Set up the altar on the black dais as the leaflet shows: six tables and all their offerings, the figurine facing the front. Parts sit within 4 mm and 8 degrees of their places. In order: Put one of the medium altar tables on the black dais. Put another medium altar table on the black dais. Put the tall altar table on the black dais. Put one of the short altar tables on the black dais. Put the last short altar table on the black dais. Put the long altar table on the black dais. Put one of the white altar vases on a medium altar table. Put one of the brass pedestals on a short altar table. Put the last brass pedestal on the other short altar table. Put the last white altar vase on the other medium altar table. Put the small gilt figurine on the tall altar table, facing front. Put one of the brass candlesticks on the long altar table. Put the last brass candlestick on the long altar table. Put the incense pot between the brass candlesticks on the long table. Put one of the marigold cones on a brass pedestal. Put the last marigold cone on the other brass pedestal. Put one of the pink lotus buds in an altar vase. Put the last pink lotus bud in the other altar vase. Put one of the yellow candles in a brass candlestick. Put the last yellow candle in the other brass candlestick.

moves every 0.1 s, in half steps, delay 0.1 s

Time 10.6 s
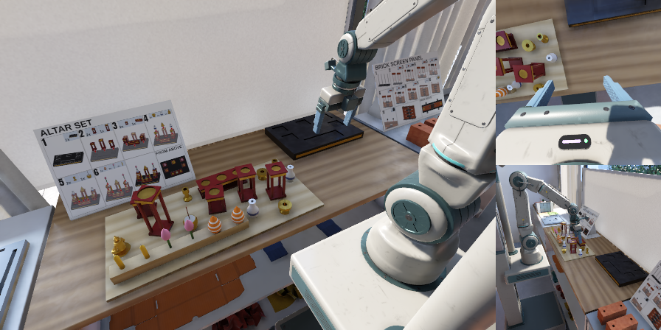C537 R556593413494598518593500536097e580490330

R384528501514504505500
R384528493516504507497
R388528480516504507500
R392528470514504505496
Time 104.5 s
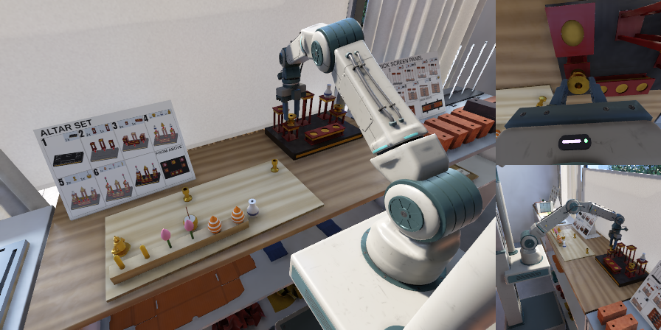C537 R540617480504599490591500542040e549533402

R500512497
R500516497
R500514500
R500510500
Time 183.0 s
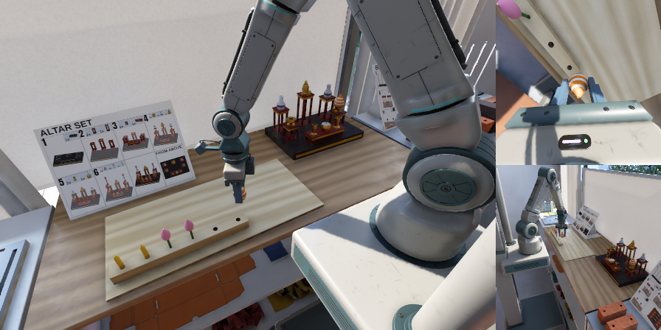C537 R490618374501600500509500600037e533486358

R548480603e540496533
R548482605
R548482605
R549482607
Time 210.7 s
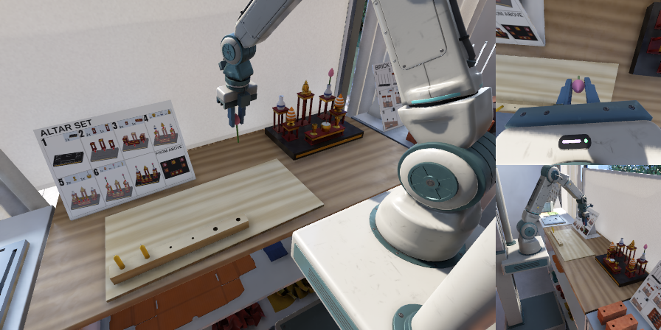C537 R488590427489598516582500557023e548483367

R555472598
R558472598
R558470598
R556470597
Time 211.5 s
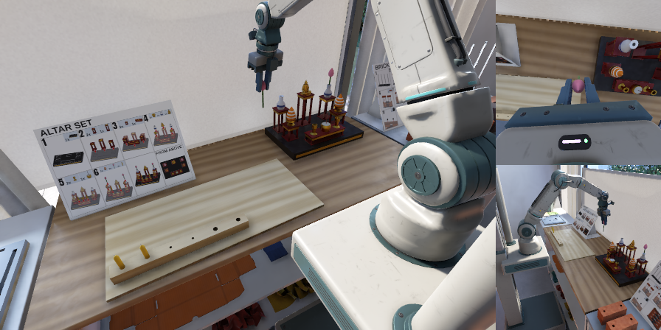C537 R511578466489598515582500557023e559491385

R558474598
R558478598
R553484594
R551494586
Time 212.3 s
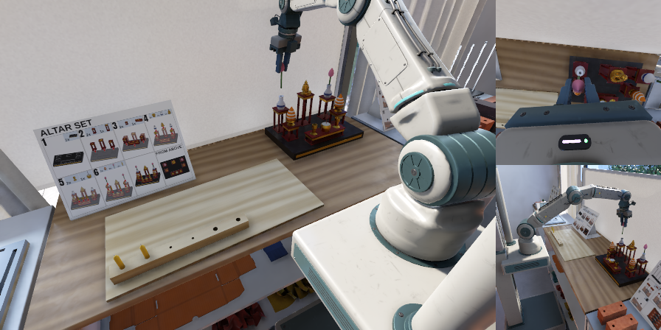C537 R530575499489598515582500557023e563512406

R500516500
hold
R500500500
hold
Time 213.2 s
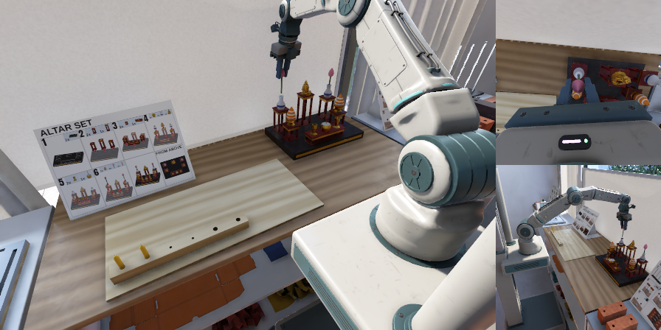C537 R530581499489598516582500557023e563512406

R500514500
R500512500
R500508500
hold
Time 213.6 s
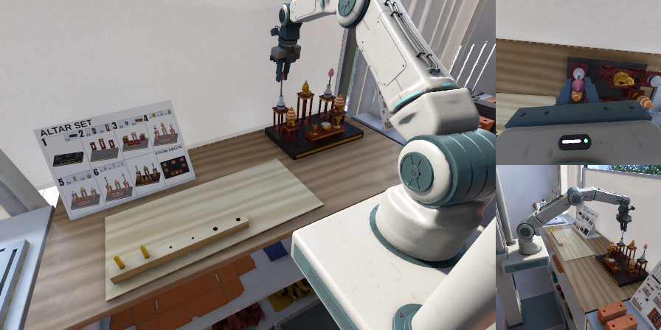C537 R530583499489598516582500557023e563513406

hold
R500500500
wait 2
R500508500
R500518500
R500526500
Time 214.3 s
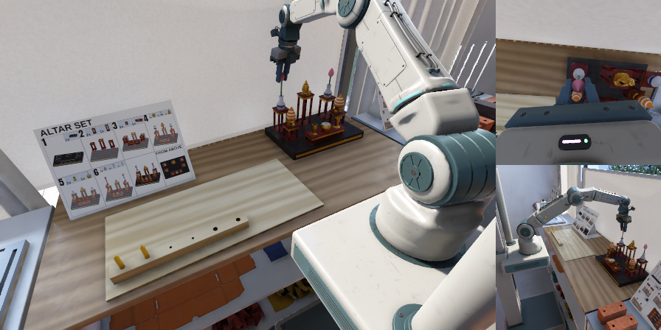C537 R530584499489598516582500557023e563513407

R500524500
R500522500
R500516500
R500510500
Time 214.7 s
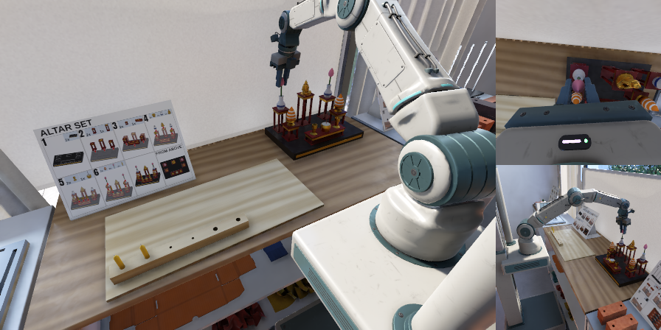C537 R530589499489598516582500557023e563514407

hold
hold
hold
R500500500500500500515
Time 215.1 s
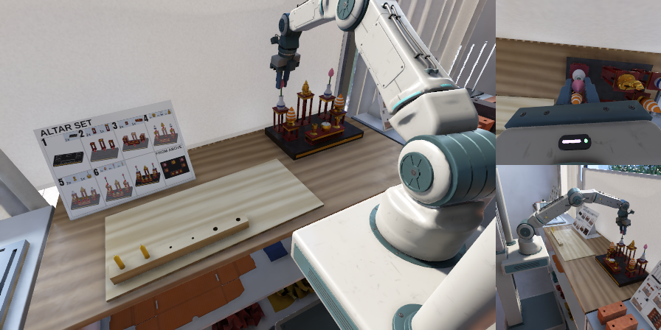C537 R530590499489598516582500557023e563514408

hold
hold
hold
hold
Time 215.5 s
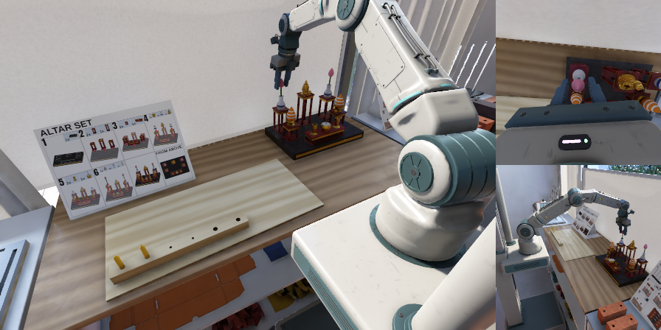C537 R530590499489598516582500557038e563515408

hold
hold
R503482497
R506464494
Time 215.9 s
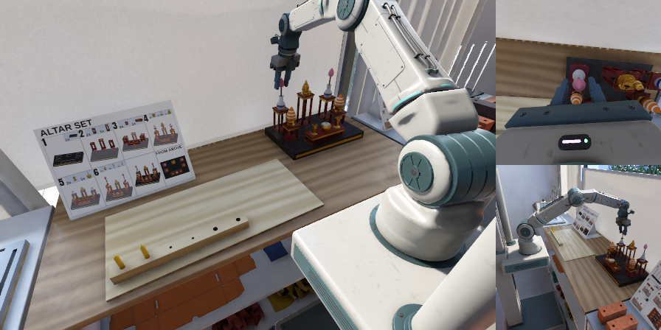C537 R530590499489598516582500557038e563515408

R507442490
R504436484
R485450461499502499500
R462474433497504500500
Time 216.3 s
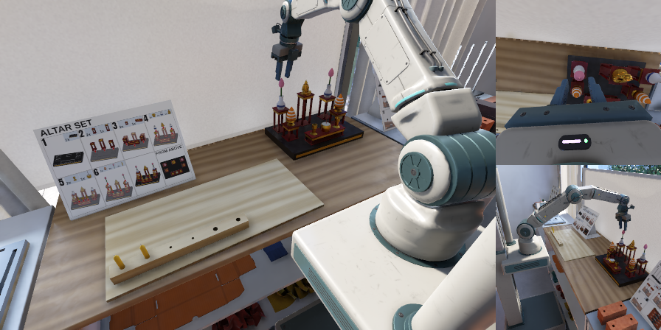C537 R531579497489598517582500557038e564510405

R444498412496504499500
R439512405497504497500
R439522405497506497500
R438524406497506497500
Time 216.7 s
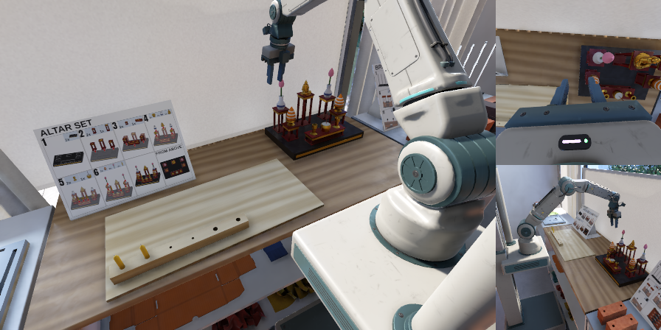C537 R521579479491598515584500554038e561499394

R438526406496506499500
R438528406496506499500
R439528405496506499500
R438526403496506499500
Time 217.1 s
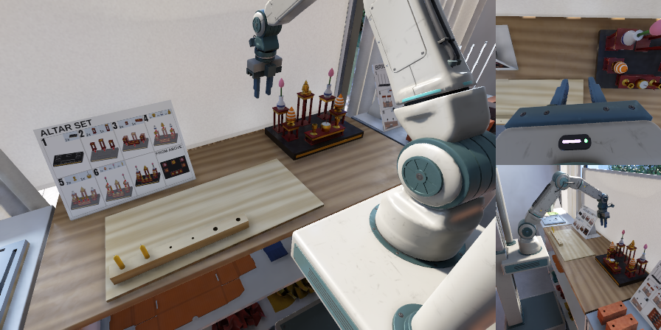C537 R508585460493599513587500550038e555492385

R437526405496506499500
R437526405496506499500
R438526406497506500500
R438526406497506500500
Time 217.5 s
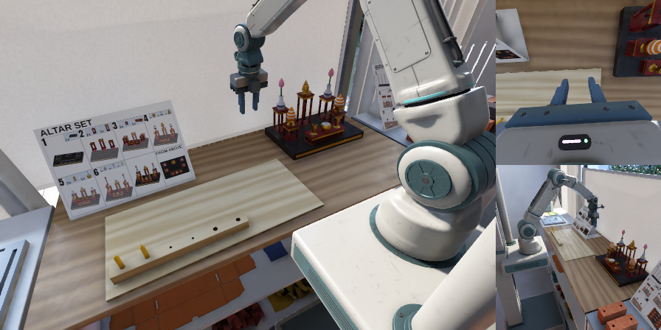C537 R495590441495599511589500546038e549488377

R438526406497506497500e470496473
R438526406497506497500e469500475
R438526406496506499500e464502474
R438526403496506499500
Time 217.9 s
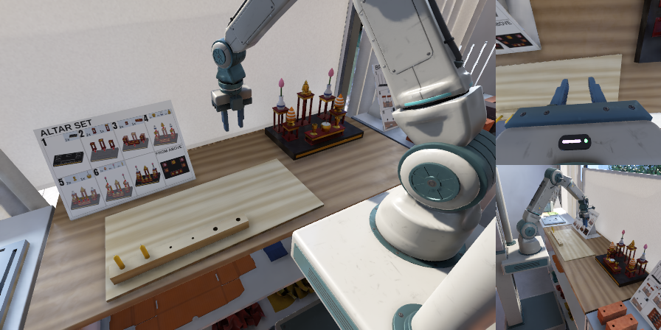C537 R483595422496599510591499542038e542487371

R438526403496504499500
R438528403496504499500
R438526406497506500500
R438526406497506500500
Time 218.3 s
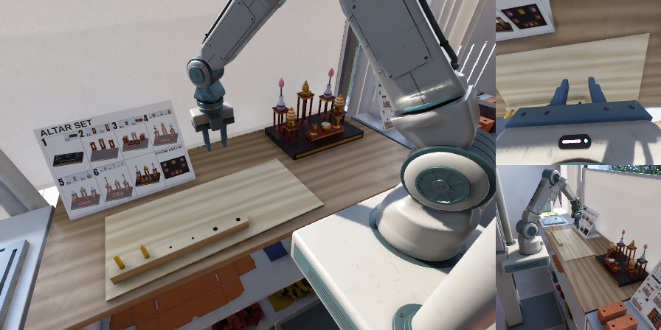C537 R471601403498600507592499539038e534488364

R438526406496506499500
R439526405496506499500
R438526403496506499500
R437526405497506500500
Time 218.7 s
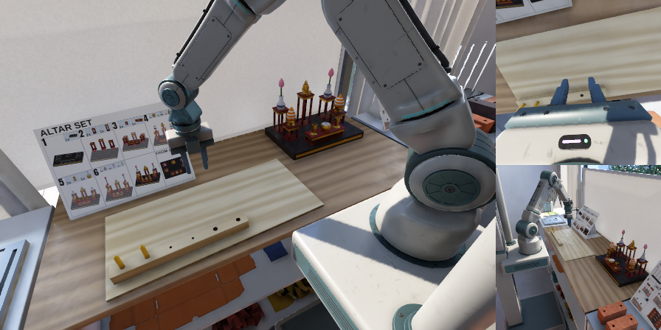C537 R458606384499600506594499535038e525492358

R438526406496506499500
R438526406496506499500
R438526403494506500500
R439528405496506501500
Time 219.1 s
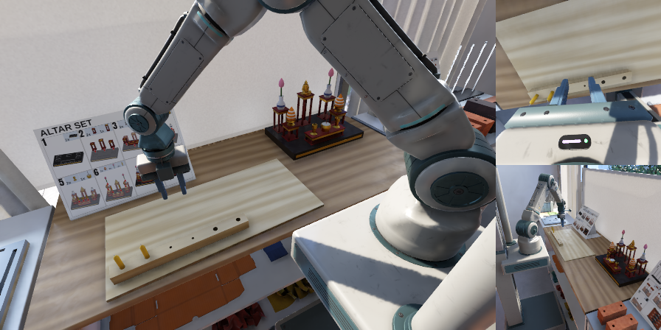C537 R445611364501600503595498531038e515497351

R441528406497506500500
R442530410497506500500
R448532421497504500500
R461532440497502500500
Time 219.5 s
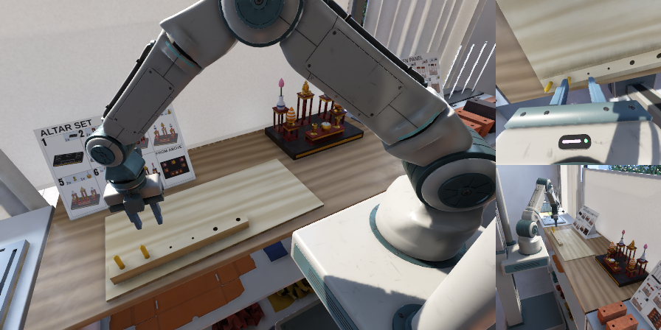C537 R433617346501600501596499527038e505505343

R478530465
R491524486
R499514499
hold
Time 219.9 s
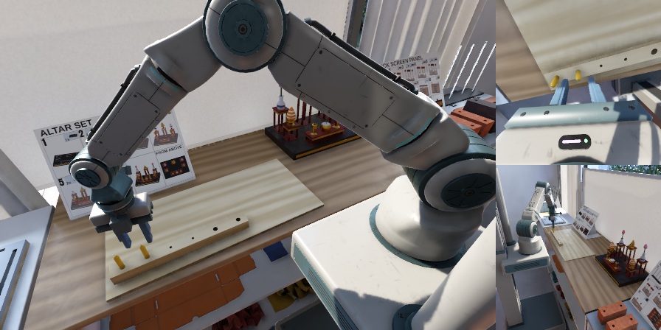C537 R429623339501600500596499526038e500512339

R500500500500502500500
hold
hold
hold
R503512500500500500497
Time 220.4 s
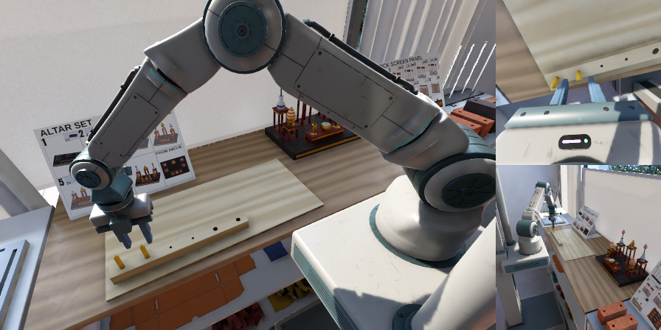C537 R429623339501600500597499525038e499512339

R501526499500500500496
R501540499500500500497
R500544497
R501536499500500500497
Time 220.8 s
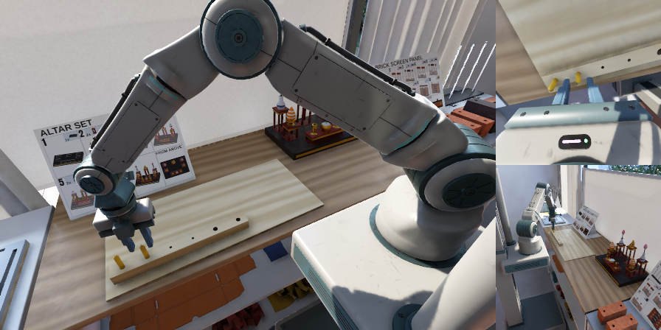C537 R429628339501600500597499525032e498514338

R500524500
R500510503499500501497
R501504501
R500500500500500500497
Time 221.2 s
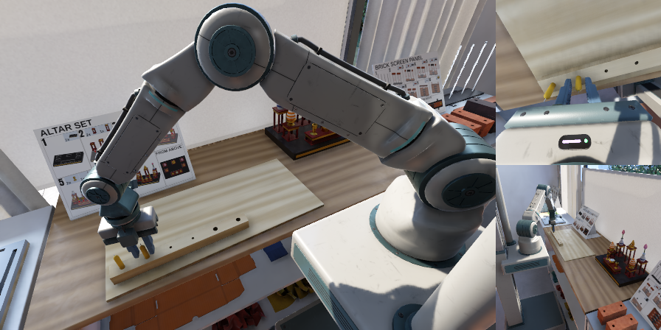C537 R429633339501600500597499525026e496517339

hold
R500500500500500500497
hold
R503498500500500500497
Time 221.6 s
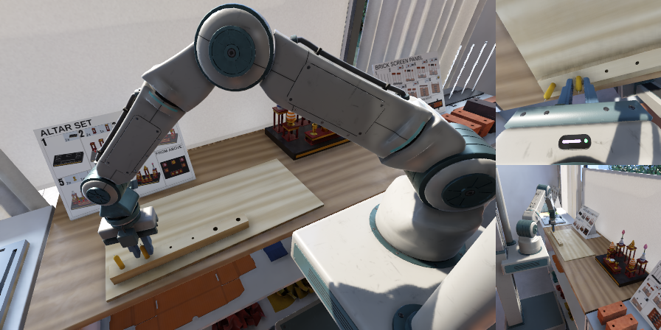C537 R429634339501600500597499525020e496518339

hold
R500500500500500500497
hold
R500500500500500500497
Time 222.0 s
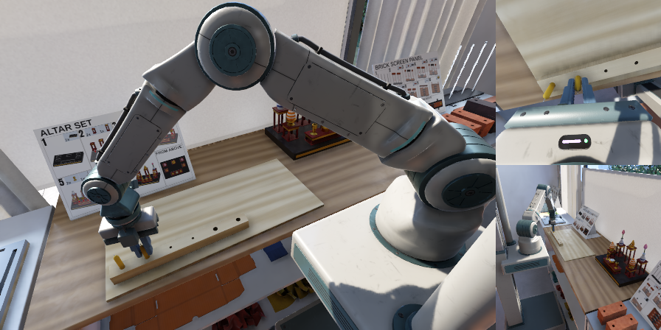C537 R429633339501600500597499525014e496517339

hold
R500500500500500500497
hold
hold
